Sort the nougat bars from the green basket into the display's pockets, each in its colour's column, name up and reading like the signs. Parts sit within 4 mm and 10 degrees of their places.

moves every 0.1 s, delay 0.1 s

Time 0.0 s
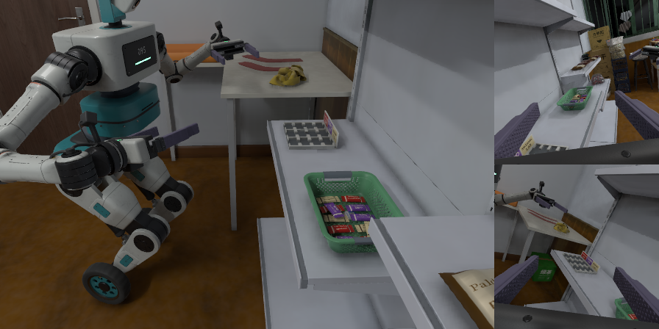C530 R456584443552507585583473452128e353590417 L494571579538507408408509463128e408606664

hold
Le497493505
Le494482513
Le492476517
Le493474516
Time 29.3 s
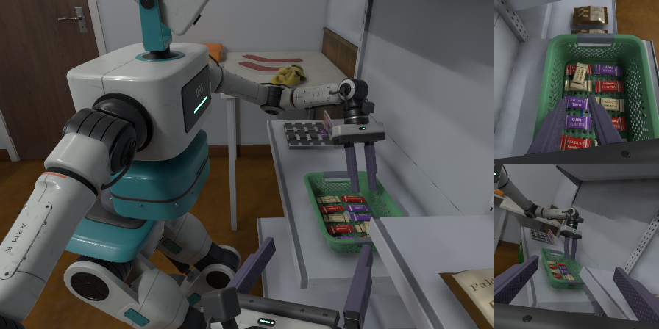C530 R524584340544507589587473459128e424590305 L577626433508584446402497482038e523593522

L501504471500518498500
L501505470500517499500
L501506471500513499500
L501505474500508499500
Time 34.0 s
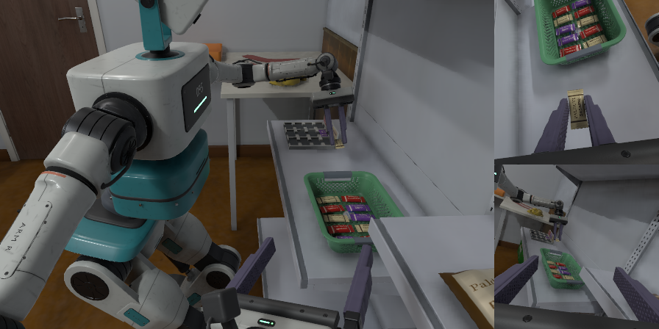C530 R524584340544507589587473459128e424590305 L573622500513582444402518504027e496581558

L499507554500498497500
L500508554500498497500
L501509554501498497500
L502512553501498497500
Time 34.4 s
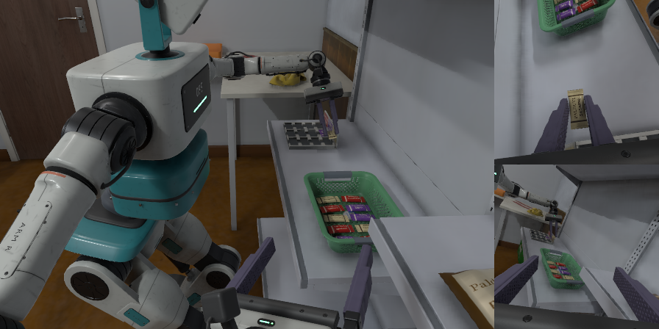C530 R524584340544507589587473459128e424590305 L573625524518581444403523502027e487576564

L502514550501498497500
L502517539
L503517525
L502511512
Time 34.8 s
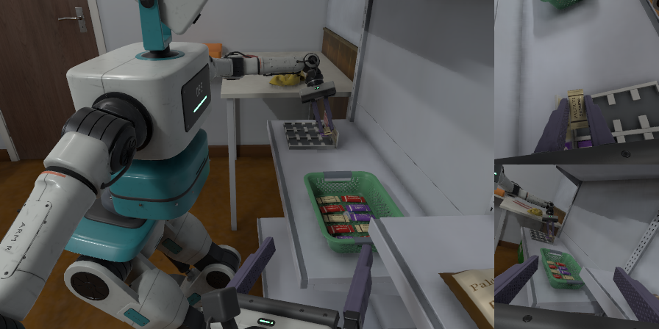C530 R524584340544507589587473459128e424590305 L574632544522580445403526500027e486576564

hold
hold
hold
L503508500500499499500
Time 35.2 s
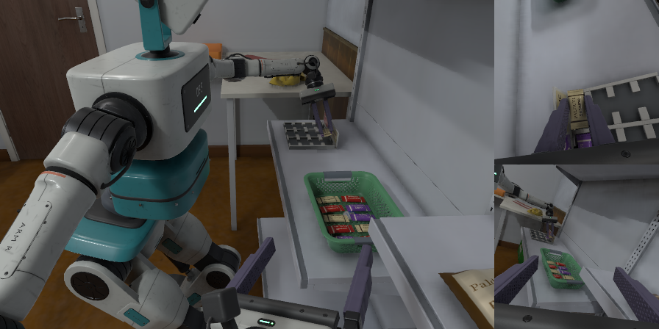C530 R524584340544507589587473459128e424590305 L575633546522581445403526500027e487577563

L505515499
L504516499
L502513500
L501510500
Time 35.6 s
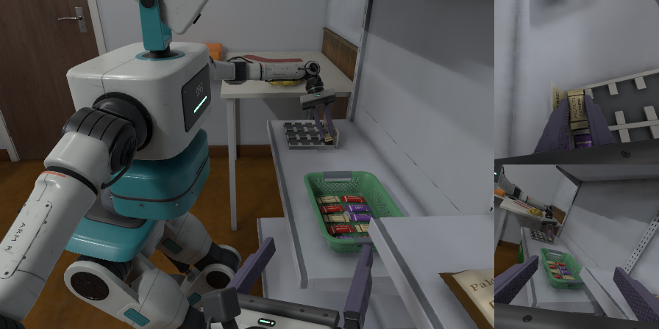C530 R524584340544507589587473459128e424590305 L576639545523581445404526499027e488580562

L500508500500499500514
L500504500500499500505
L499501500
hold
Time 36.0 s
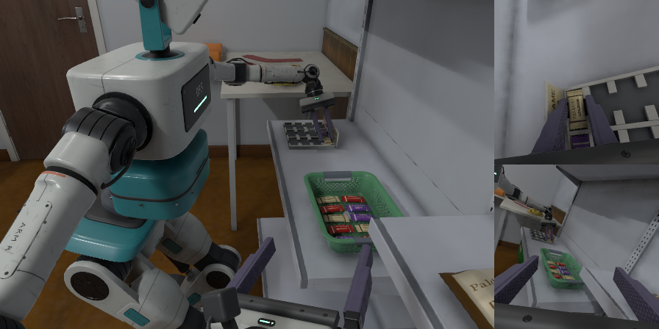C530 R524584340544507589587473459128e424590305 L576642545523581446403526498032e488581562

hold
hold
hold
hold
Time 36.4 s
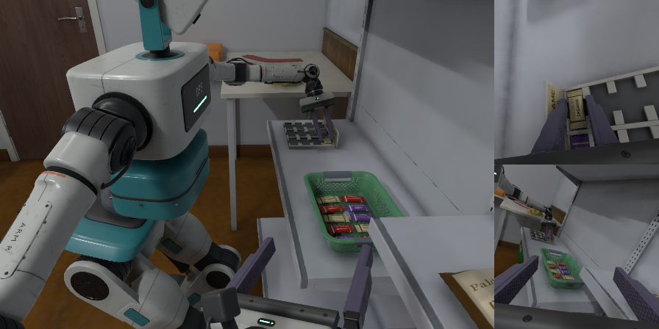C530 R524584340544507589587473459128e424590305 L576642545523581446403526498032e488581562

hold
L499492500
L497484498
L496477490500496501500
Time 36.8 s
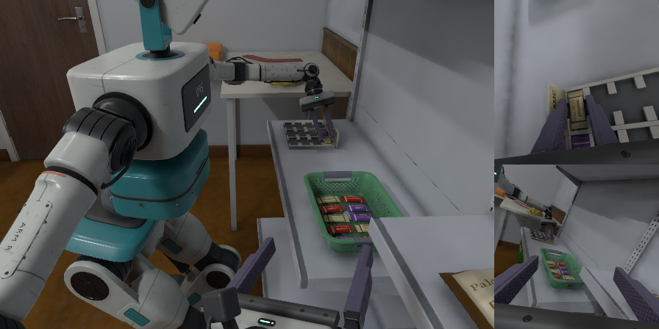C530 R524584340544507589587473459128e424590305 L576639545523581446404527498032e488580563

L496474480500491502500
L497474471500486502500
L498477466499483503500
L498481463498483503500
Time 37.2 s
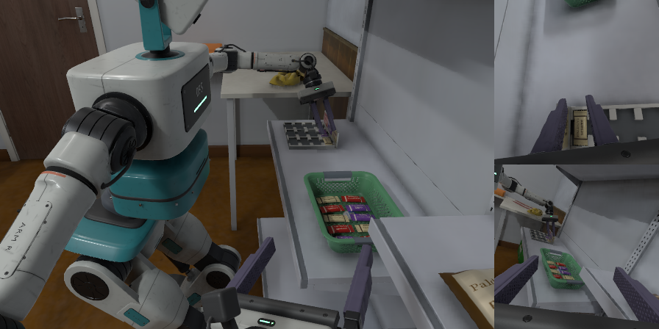C530 R524584340544507589587473459128e424590305 L574628535530582451405524483032e480570567

L499483462498483503500
L500485461498483503500
L501487460498482503500
L502490460498482503500
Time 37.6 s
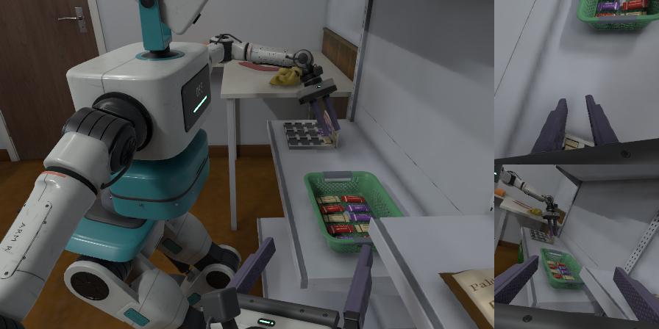C530 R524584340544507589587473459128e424590305 L574621518538583458412519458032e476561569

L503493460498482503500
L503494459498482503500
L503495459498482503500
L504497459497482503500
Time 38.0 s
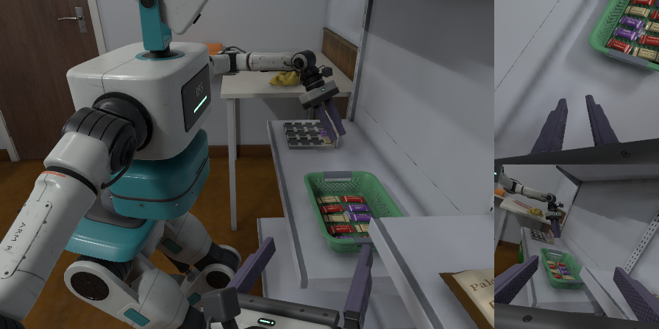C530 R524584340544507589587473459128e424590305 L574618500545584468426514435032e483572566

L504498459497482502500
L504499459498482502500
L504499459497482502500
L504501459497482502500
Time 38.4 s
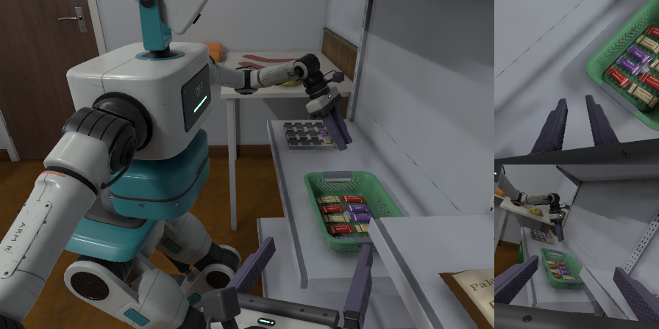C530 R524584340544507589587473459128e424590305 L576617482549584478446509416032e498586555

L503504459497483501500
L503508459497483501500
L504512461497482501500
L504519465497482501500e520508463
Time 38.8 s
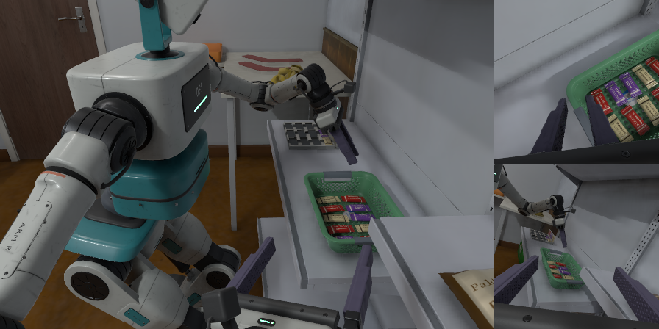C530 R524584340544507589587473459128e424590305 L577619464552585488470504405032e513595536

L502525471497483501500e515502473
L501527482498488500500e508500486
L501525491498493500500e501503495
L501515497
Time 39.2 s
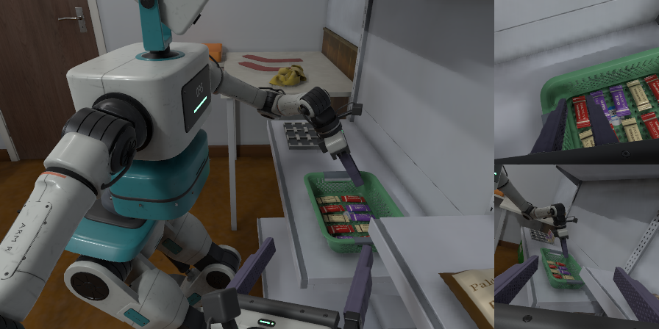C530 R524584340544507589587473459128e424590305 L578630453553585497492501400032e520597523

hold
L499501500500500500500
hold
hold
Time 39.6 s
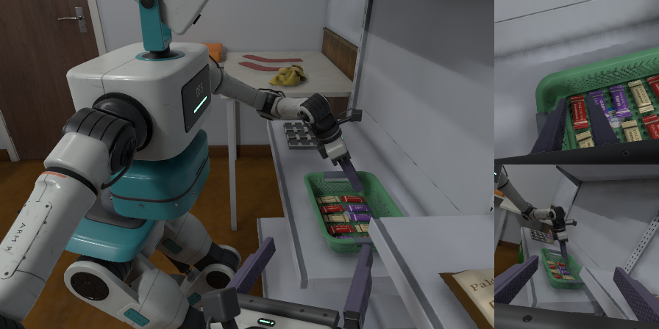C530 R524584340544507589587473459128e424590305 L578633453553585497494500400032e520598523

L500510501
L500520501
L500521500
L500517500
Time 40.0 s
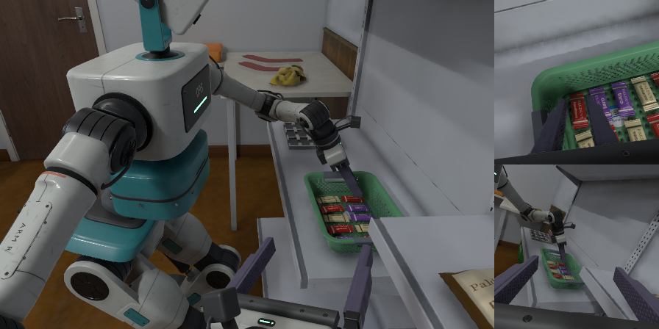C530 R524584340544507589587473459128e424590305 L578638453553585497494500400032e518600523

L499514500
L500509500
L500504500
L500501500
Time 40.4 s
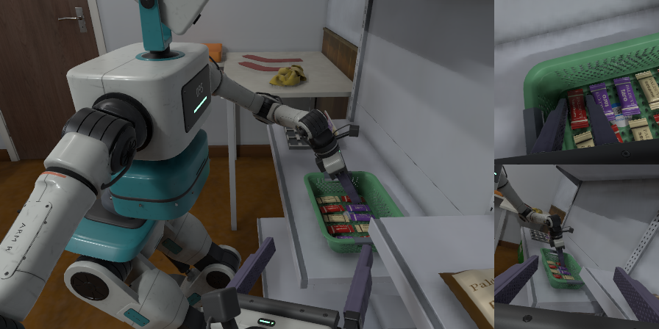C530 R524584340544507589587473459128e424590305 L578644453553585497494500400032e517602524

hold
L500500500500500501491
hold
hold
hold
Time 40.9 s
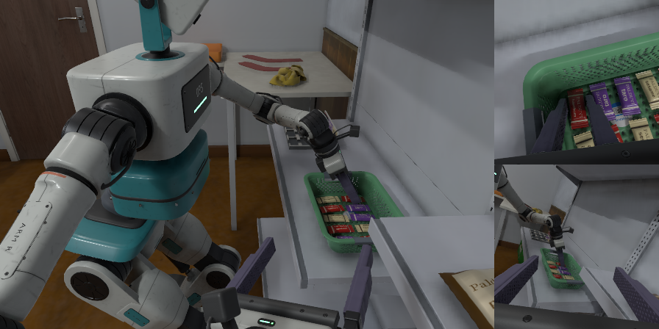C530 R524584340544507589587473459128e424590305 L578644453552585497494500400032e517602523

hold
hold
L500500500500500500495
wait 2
L500492500
L500483500500499500500
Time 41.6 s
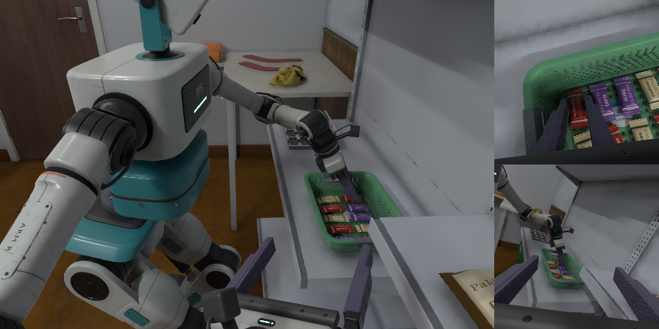C530 R524584340544507589587473459128e424590305 L578643453552585497494500400027e517602523

L500471500499497500500e511485498
L500461501499494500500e518471500
L499455507499489500500e521460502
L499456516498485500500e517457507
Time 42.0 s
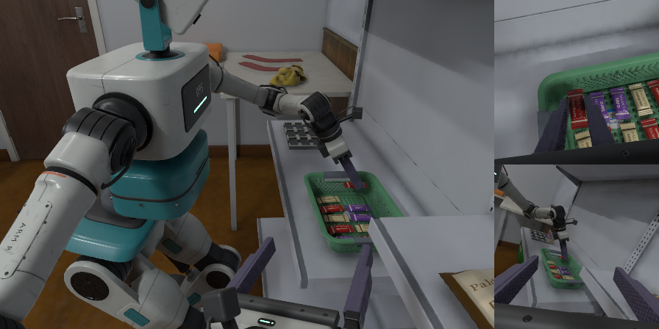C530 R524584340544507589587473459128e424590305 L578629453553585499501499400027e521595523

L498468531497483500500e505466518
L497482545497483500500e493476528
L496493551497483500500e485483534
L496498553498483500500e481490533
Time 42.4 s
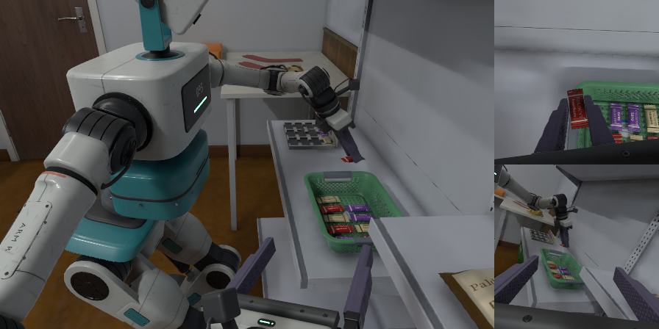C530 R524584340544507589587473459128e424590305 L577617469552585509526494404027e524580531

L497500553498483500500e479495530
L497501553498483499500e477496528
L496501553498483499500e475495528
L496500553498483499500e476493524
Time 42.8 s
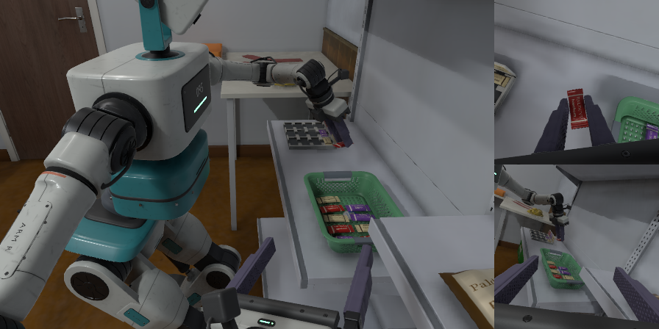C530 R524584340544507589587473459128e424590305 L576617492550585519550490414027e514576545

L496500553498483499500e475492523
L496500553498483498500e475491520
L496500553499483498500e475490519
L497500553499483498500
